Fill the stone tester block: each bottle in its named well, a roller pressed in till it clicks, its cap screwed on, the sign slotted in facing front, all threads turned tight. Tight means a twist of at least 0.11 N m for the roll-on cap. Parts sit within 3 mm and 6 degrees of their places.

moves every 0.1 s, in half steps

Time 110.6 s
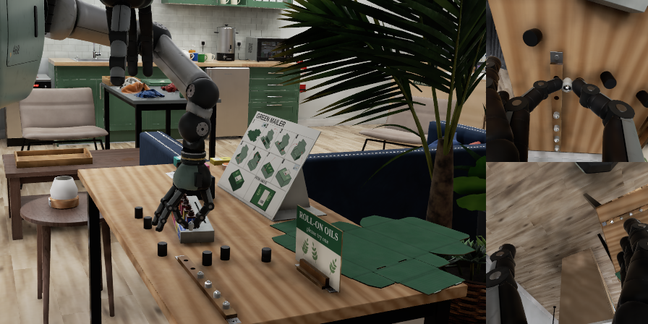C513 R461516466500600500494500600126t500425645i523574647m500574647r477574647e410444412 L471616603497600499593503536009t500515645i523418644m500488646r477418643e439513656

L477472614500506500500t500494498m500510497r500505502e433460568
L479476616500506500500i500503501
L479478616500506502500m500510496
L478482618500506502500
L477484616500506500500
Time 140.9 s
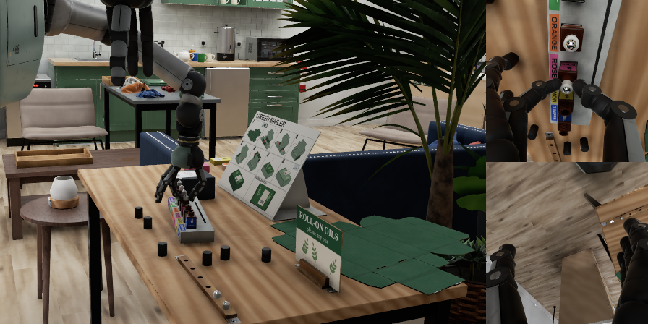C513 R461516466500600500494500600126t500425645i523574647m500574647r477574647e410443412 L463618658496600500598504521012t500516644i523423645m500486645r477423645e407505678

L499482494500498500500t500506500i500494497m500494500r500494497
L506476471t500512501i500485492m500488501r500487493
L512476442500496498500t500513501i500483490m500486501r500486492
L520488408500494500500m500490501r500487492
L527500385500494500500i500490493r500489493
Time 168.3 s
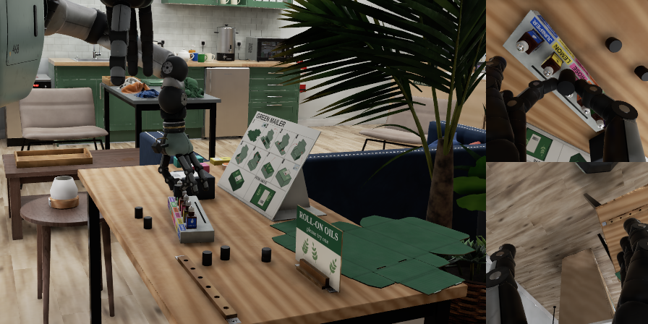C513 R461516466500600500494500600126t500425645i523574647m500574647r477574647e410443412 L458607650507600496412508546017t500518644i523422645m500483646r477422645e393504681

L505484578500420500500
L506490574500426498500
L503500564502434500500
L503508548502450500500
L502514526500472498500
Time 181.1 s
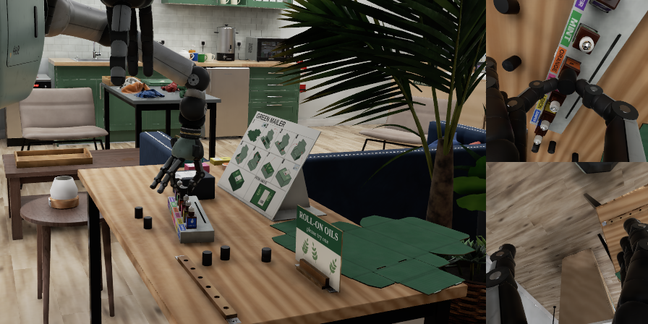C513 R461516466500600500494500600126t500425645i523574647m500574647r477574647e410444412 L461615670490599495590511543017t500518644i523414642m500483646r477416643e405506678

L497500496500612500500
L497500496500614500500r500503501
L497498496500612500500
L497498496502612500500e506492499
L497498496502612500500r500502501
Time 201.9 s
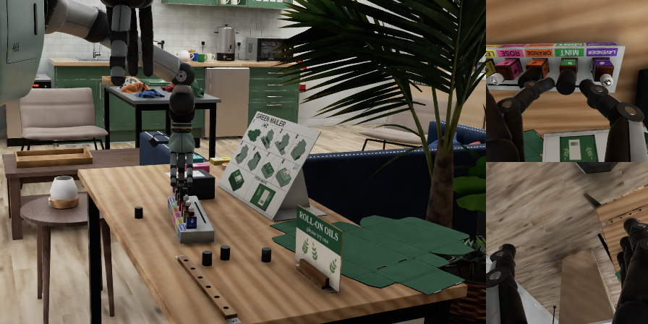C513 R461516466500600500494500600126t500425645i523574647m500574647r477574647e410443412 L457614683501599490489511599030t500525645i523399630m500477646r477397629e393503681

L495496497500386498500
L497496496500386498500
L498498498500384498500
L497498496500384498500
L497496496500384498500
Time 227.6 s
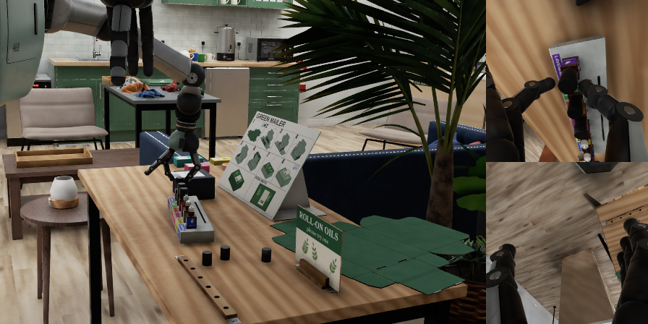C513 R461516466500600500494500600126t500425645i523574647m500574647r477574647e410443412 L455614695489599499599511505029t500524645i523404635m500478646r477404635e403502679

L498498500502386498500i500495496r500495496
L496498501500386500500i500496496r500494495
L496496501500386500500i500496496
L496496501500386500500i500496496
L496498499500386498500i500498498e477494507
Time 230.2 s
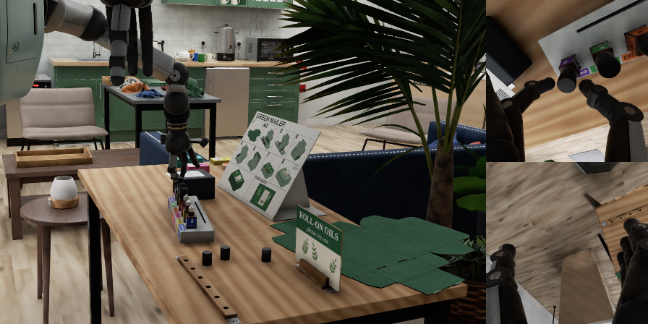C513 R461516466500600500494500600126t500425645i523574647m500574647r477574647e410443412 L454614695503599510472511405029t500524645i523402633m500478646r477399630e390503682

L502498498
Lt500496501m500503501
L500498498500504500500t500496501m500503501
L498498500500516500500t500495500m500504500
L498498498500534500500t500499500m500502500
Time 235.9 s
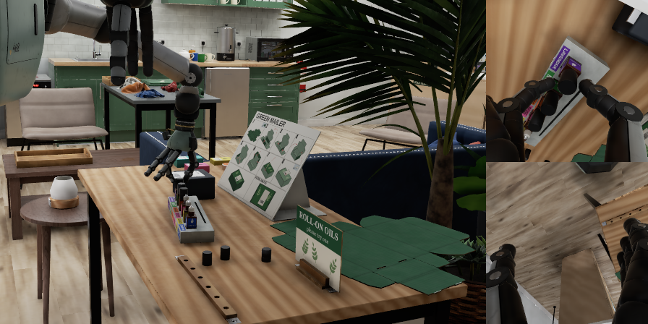C513 R461516466500600500494500600126t500425645i523574647m500574647r477574647e410443412 L454615696492599492566511574029t500524645i523398629m500478646r477402633e401503680

L496498499500384500500r500496496e482498504
L498498498500386500500
L498496498500386498500r500496496
L496496499500386498500r500496496
L496496499500384500500r500496496
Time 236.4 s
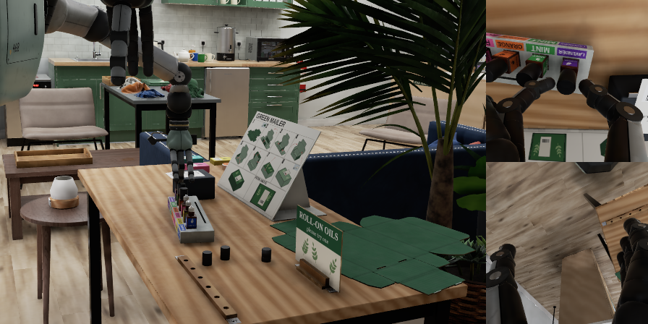C513 R461516466500600500494500600126t500425645i523574647m500574647r477574647e410443412 L454615696504599489465511593029t500524645i523398629m500478646r477401633e393503681

L496496499500384500500
L495498497500386498500
L495498497500386498500
L497496496500384498500r500496496
L499496496500386498500
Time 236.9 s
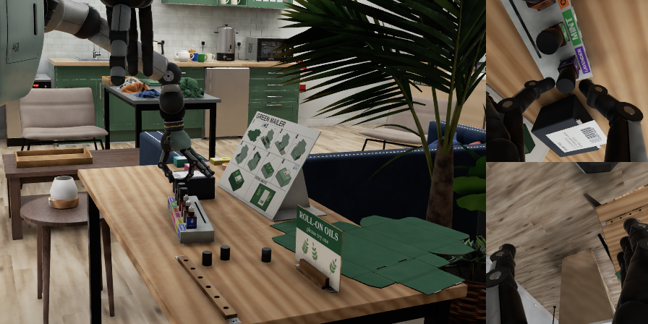C513 R461516466500600500494500600126t500425645i523574647m500574647r477574647e410443412 L454615695511599498401511511029t500524645i523398629m500478646r477402633e386501682

L497498496500384500500
L499498496500386500500
L499498494500384498500r500496496
L499498496500386498500
L499498496500400500500e522500499
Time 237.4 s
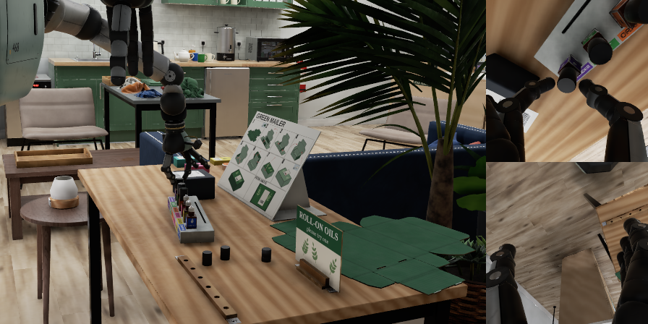C513 R461516466500600500494500600126t500425645i523574647m500574647r477574647e410443412 L454615695507599508444511418029t500524645i523398629m500478646r477402633e387502682

L499498496500420500500
L504494497502454498500r500496496
hold
L496498499500498500500
hold
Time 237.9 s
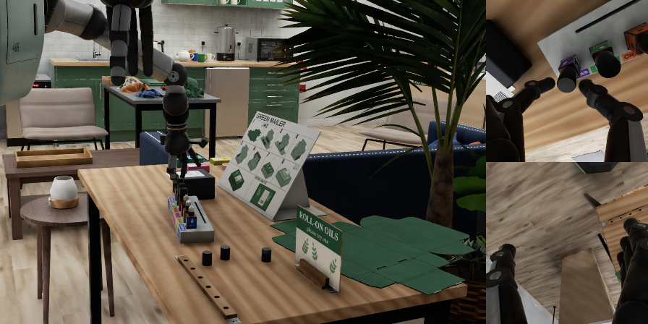C513 R461516466500600500494500600126t500425645i523574647m500574647r477574647e410443412 L454615695504599510470511405029t500524645i523398629m500478646r477403634e389502682

Lt500498500m500501500r500495495
L502498498500502500500t500495500m500504500
hold
Lt500495500m500504500
L500498500500504500500t500495500m500504500
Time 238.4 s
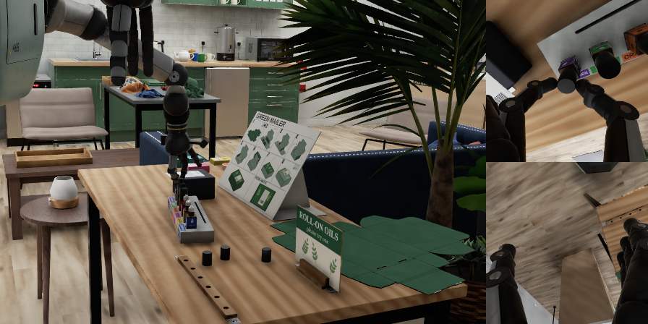C513 R461516466500600500494500600126t500425645i523574647m500574647r477574647e410443412 L455615695504599510468511406021t500520645i523398629m500481646r477402633e390502682

L498498500500516500500t500499500m500501500
L498498498500534502500t500492497i500503502m500514495r500497497
L498500498500566502500t500484493i500506505m500526488r500499500
L498500500500596500500t500478489i500506505m500533482r500503502
L496498501500610500500i500506505r500505504
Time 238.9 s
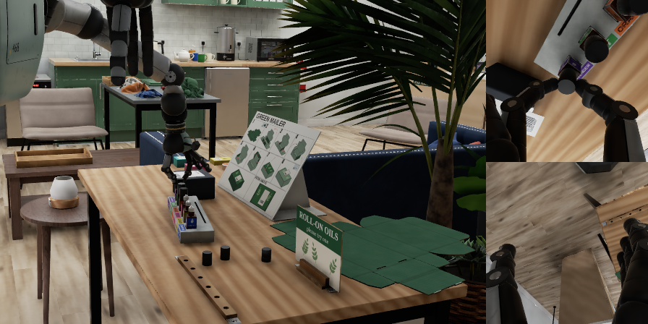C513 R461516466500600500494500600126t500425645i523574647m500574647r477574647e410443412 L454615695508599506421510440017t500518644i523403634m500483646r477404635e388501682

L496498501500612500500t500478490i500506505m500532483r500506505
L498498500500612500500i500507505r500507505
L498496502502612500500i500507504r500505503
L498496500502612500500
L500498500500612502500i500506503r500504502
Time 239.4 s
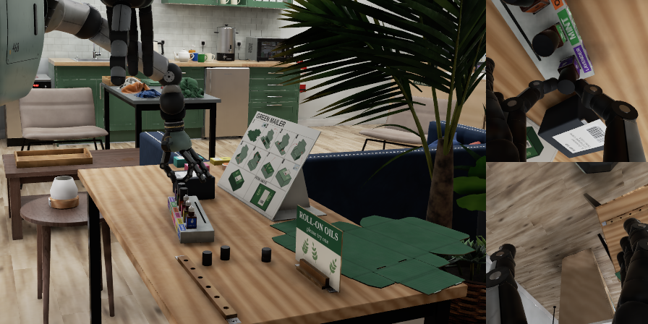C513 R461516466500600500494500600126t500425645i523574647m500574647r477574647e410443412 L454615695510599496409511540017t500517644i523413640m500483646r477412640e387501682

L500498500500612502500i500507504r500505503
L500498500500614500500i500507504r500506503
L500498500500612500500i500506503r500505503e534504495
L500498498500612502500
L500498498502612502500i500503501r500503501
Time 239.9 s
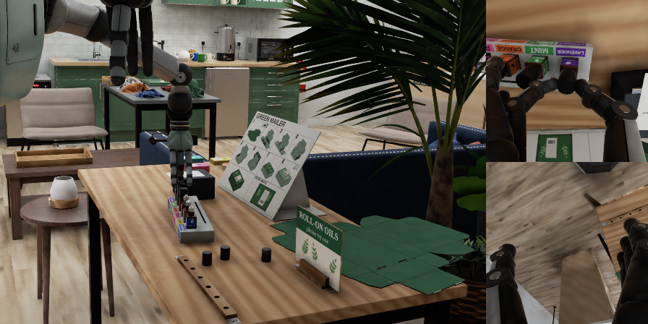C513 R461516466500600500494500600126t500425645i523574647m500574647r477574647e410443412 L455615696501599489493511599017t500517644i523421645m500483646r477418644e394503681

L500500498502612500500
L500498498500612500500
L500498498500612502500r500502501
L499498496502612502500e527494492
L499498496500608500500
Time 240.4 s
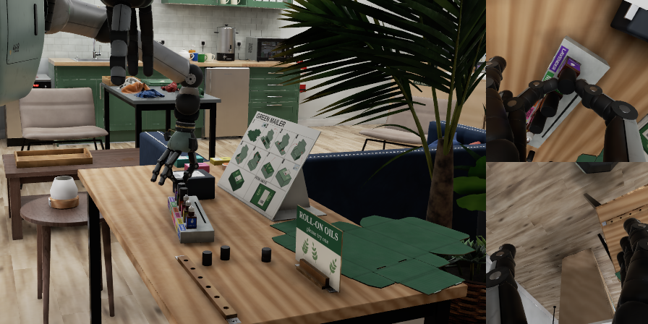C513 R461516466500600500494500600126t500425645i523574647m500574647r477574647e410443412 L455615696491599494583511554017t500517644i523423645m500483646r477422645e402503679

L499498496500578500500
L497498496500548500500
L497498496500534500500
L498498498500530500500
L498498498500530500500
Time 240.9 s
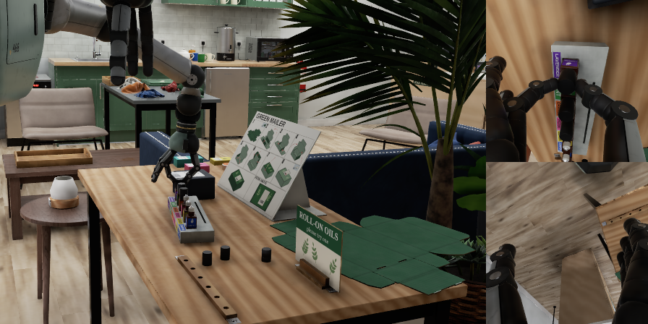C513 R461516466500600500494500600126t500425645i523574647m500574647r477574647e410443412 L455616695489599498598511513017t500517644i523423645m500483646r477422645e403502679

L500498498502532500500
L500498498502532500500
L497498496500530500500
L497498496500530500500
L498498498500530500500
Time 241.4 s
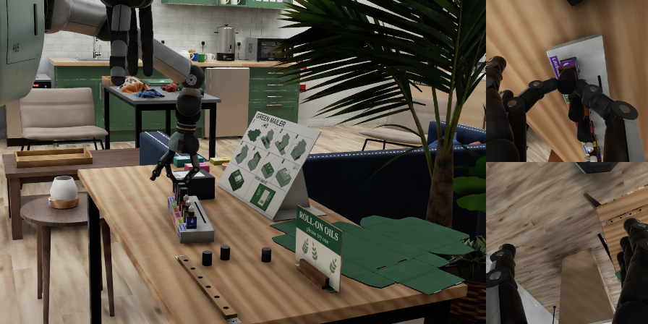C513 R461516466500600500494500600126t500425645i523574647m500574647r477574647e410443412 L455616695489599502598511484017t500517644i523423645m500483646r477422645e403502679

L498498498500530500500
L498498498500532500500
L498498498500532500500
L498498498500532500500
L498498498500530500500
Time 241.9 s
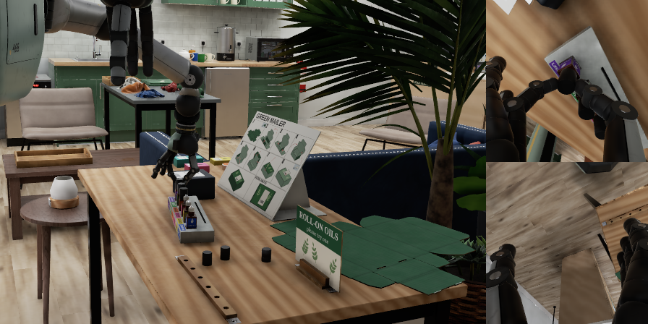C513 R461516466500600500494500600126t500425645i523574647m500574647r477574647e410443412 L455616695490599505589511456017t500517644i523423645m500483646r477422645e403501679

L498498498500530500500e502494500
L498498498500522500500
L498498498500514500500
L498498498500512500500
L498498498500498500500
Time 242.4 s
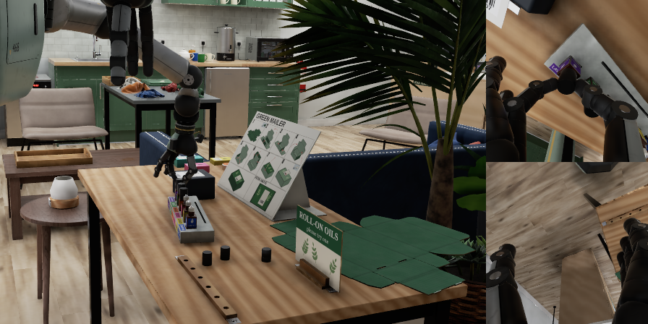C513 R461516466500600500494500600126t500425645i523574647m500574647r477574647e410443412 L455616695491599506581511442017t500517644i523423645m500483646r477422645e402501680

hold
hold
hold
hold
L498498498500514500500
L498498498502528500500
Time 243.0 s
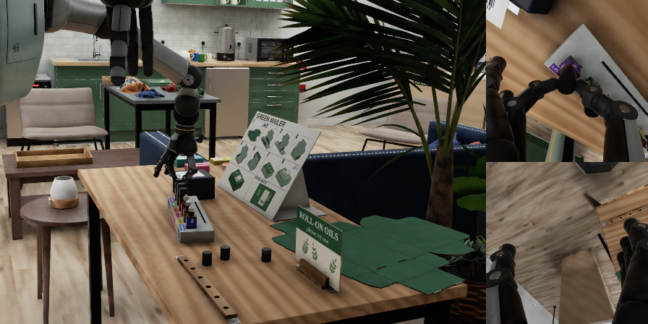C513 R461516466500600500494500600126t500425645i523574647m500574647r477574647e410443412 L455616695491599506579511439017t500517644i523423645m500483646r477422645e402501680

L498498498502532500500
L498498498500530500500
L498498498500522500500
L498498498500498500500
hold
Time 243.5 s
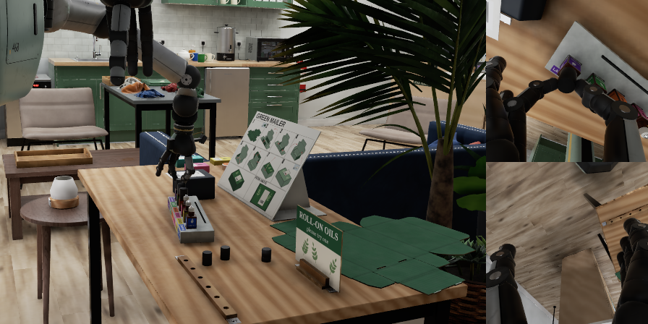C513 R461516466500600500494500600126t500425645i523574647m500574647r477574647e410443412 L455616695492599508570511430017t500517644i523423645m500483646r477422645e401500680

hold
L500498500
hold
Lt500482492m500529486
Lt500492497m500513495
Lt500501500m500500501
Lm500499500
L498498498500502500500
Lt500501500m500500499
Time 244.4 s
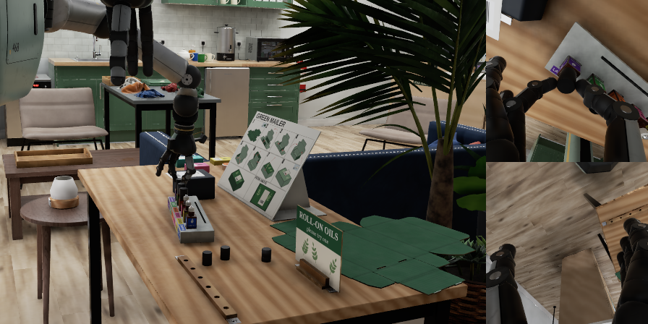C513 R461516466500600500494500600126t500425645i523574647m500574647r477574647e410443412 L455616695492599508570511430021t500519644i523423645m500481647r477422645e401500680

L498498498500502500500t500502500m500499500
L498492498t500507500i500494497m500495500r500494497
L500482498500498500500t500512500i500485492m500489500r500486492
L507472479500484500500t500513500i500483491m500488500r500484491
L516466455500468500500i500484490r500485490
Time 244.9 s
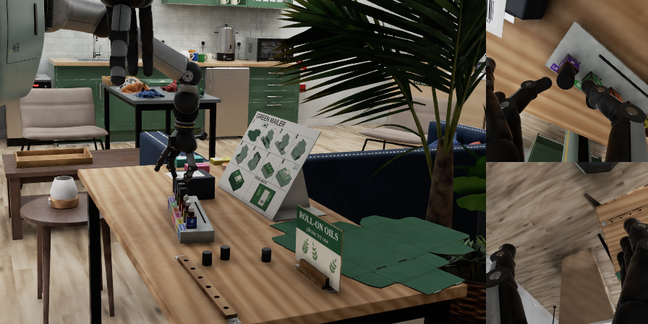C513 R461516466500600500494500600126t500425645i523574647m500574647r477574647e410443412 L456612693492599507573511433040t500529645i523410639m500471646r477411639e400500680

L530474423500446498500i500489492r500488491
L542484393500426498500r500492493
L548492380500418500500i500496496
L548498378500416500500r500497498
L548500378498414498500i500497498e561510474
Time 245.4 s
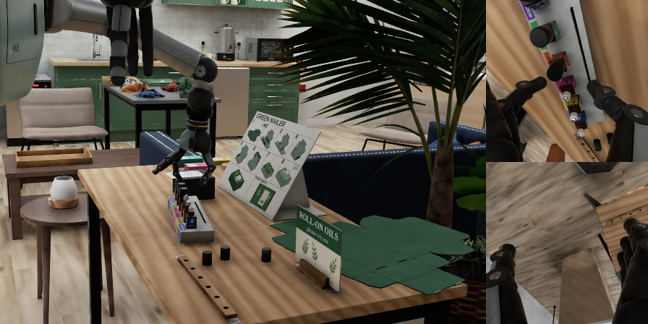C513 R461516466500600500494500600126t500425645i523574647m500574647r477574647e410443412 L466609669490599502598510484049t500534645i523400632m500467646r477399630e411501677

L548502376498412498500i500498498e559512472
L548504378500412498500i500496496e560518468
L546506379500414498500i500498498e560524464
L548510378500414498500
L546516379500414500500
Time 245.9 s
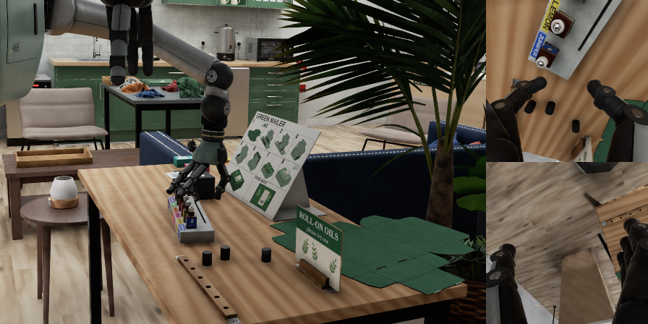C513 R461516466500600500494500600126t500425645i523574647m500574647r477574647e410443412 L481611632493600494573509568050t500534645i523398629m500467646r477398629e427506667

L545520383500416500500
L545528383500416498500
L539538398500426498500
L529544419500440500500
L517540449500462500500
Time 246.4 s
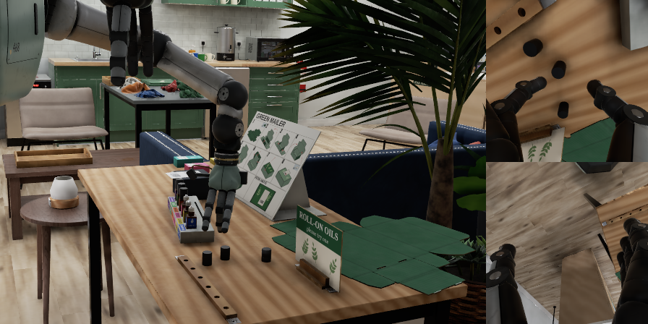C513 R461516466500600500494500600126t500425645i523574647m500574647r477574647e410443412 L492620604498600492511508599050t500534645i523397629m500467646r477398629e441518652

L507530477500484498500
L501516494500494498500
hold
hold
hold
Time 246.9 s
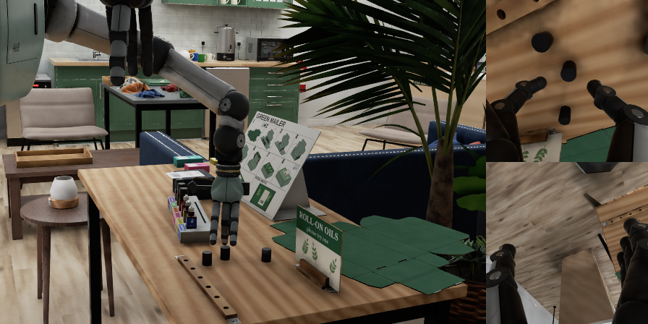C513 R461516466500600500494500600126t500425645i523574647m500574647r477574647e410443412 L494624601499600492503508600050t500534645i523397629m500467646r477398629e442521649

hold
hold
L498498502
hold
L498498502
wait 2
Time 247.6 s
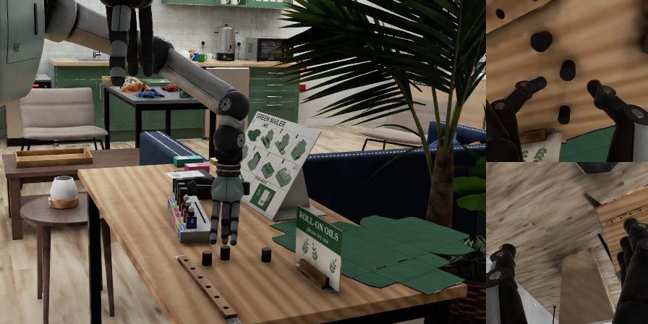C513 R461516466500600500494500600126t500425645i523574647m500574647r477574647e410443412 L494624601499600492503508600050t500534645i523397629m500467646r477398629e442521649

L496510501t500499500m500501500
L494522499t500496500m500504500
L494524499m500505500e505506491
L496520501t500495500m500505500
L498516500t500496500m500505500
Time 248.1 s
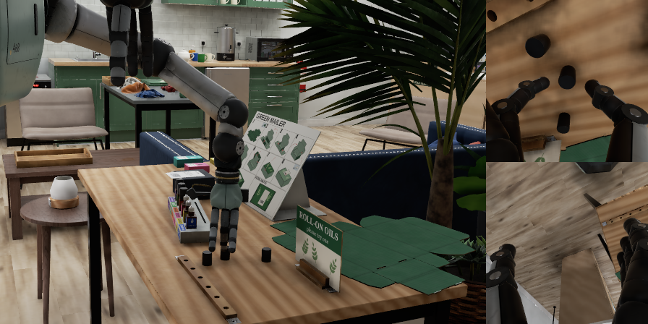C513 R461516466500600500494500600126t500425645i523574647m500574647r477574647e410443412 L493629601499600492503508600042t500531645i523397629m500471646r477398629e443523648

L498514500t500495500m500505500
L498512500t500496500m500505500
L498508500t500496500m500505500
Lt500496500m500505500
Lt500496500m500505500
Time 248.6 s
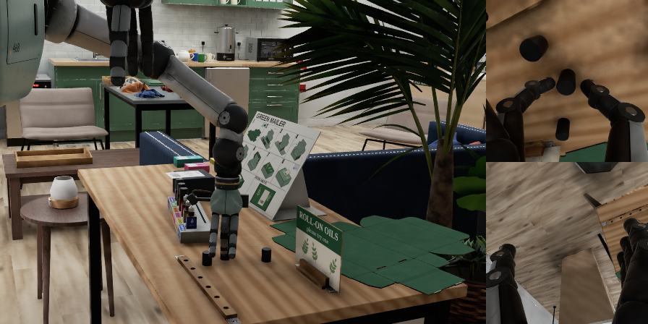C513 R461516466500600500494500600126t500425645i523574647m500574647r477574647e410443412 L493632601499600492503508600029t500526645i523397629m500478646r477398629e443524647

Lt500496500m500505500
Lt500496500m500505500
Lt500496500m500505500
Lt500496500m500502500
Lt500495499i500502501m500508497r500501501
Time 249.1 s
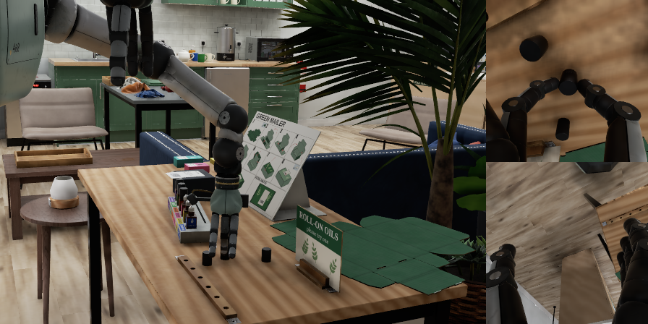C513 R461516466500600500494500600126t500425645i523574647m500574647r477574647e410443412 L493632601499600492503508600021t500521645i523397629m500483647r477398629e443524647

Lt500489496i500506505m500518492r500504503
Lt500484493i500506505m500526487r500506505
Li500506505m500524489r500506505
Lt500484494i500506505m500524489r500506505
L496488503i500507505r500506505
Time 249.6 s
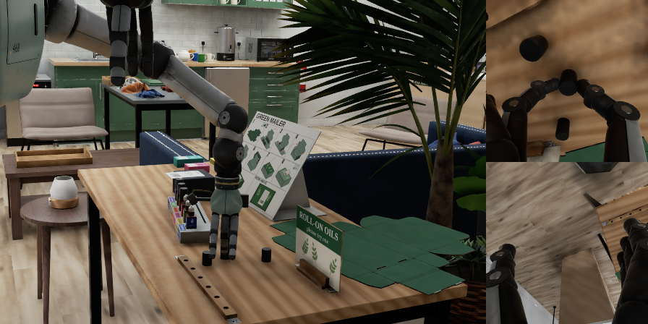C513 R461516466500600500494500600126t500425645i523574647m500574647r477574647e410443412 L493632601499600492503508600017t500520644i523405635m500485646r477404635e443524647

L493476507500494498500i500507504r500507505
L485462522500476498500i500507504
L473450540500460500500i500507504
L465442555500444500500i500507504r500503502
L459440566500434500500i500507504r500503502
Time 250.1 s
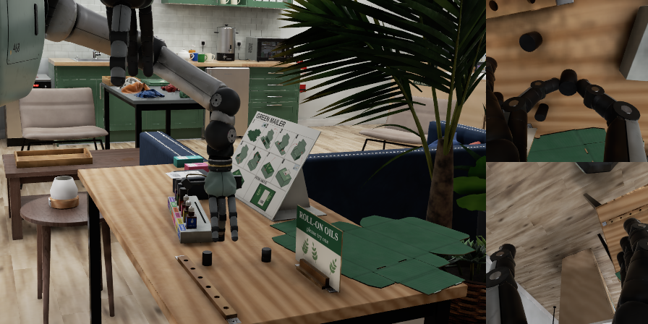C513 R461516466500600500494500600126t500425645i523574647m500574647r477574647e410443412 L490623607502600492481508598017t500520644i523414641m500485646r477411640e435520658

L453442571500428502500i500507503
L453444573500426502500
L453448573498424500500e432464552
L453452573498422500500
L454458575500422500500
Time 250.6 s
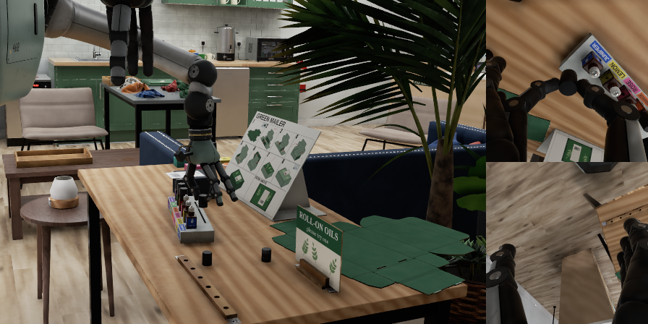C513 R461516466500600500494500600126t500425645i523574647m500574647r477574647e410443412 L476607629507600495418508556017t500520644i523423645m500485646r477414642e415511673

L451472573500424500500
L458494564500432500500
L467514553500446502500
L482522529500470502500
L491520511500488500500
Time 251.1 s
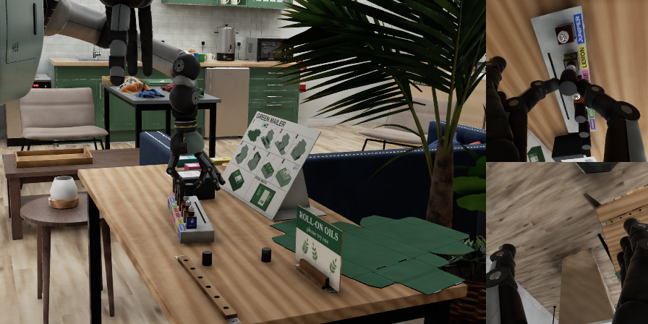C513 R461516466500600500494500600126t500425645i523574647m500574647r477574647e410443412 L467606645507600499400507505017t500520644i523423645m500485646r477414642e402507679

L496510501
hold
L498498498
hold
hold
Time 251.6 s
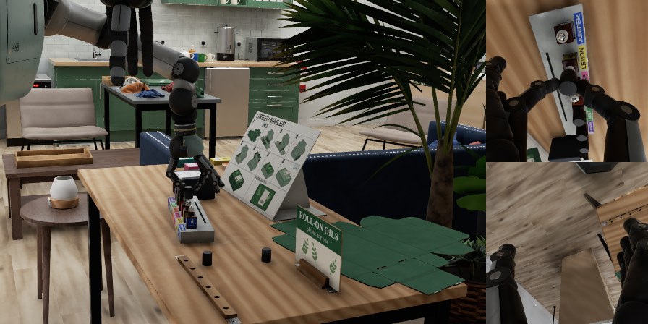C513 R461516466500600500494500600126t500425645i523574647m500574647r477574647e410443412 L466608645508600499400508504017t500520644i523423645m500485646r477414642e402508679

hold
hold
hold
L497498496
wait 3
L500502500502500502500
L500506500505500503500
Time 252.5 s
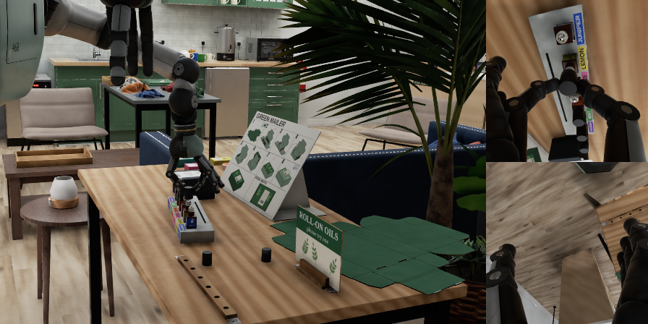C513 R461516466500600500494500600126t500425645i523574647m500574647r477574647e410443412 L466608645507600500400507504017t500520644i523423645m500485646r477414642e403508679

L500508500
L500508500
L498508498
L498508498
L498508500
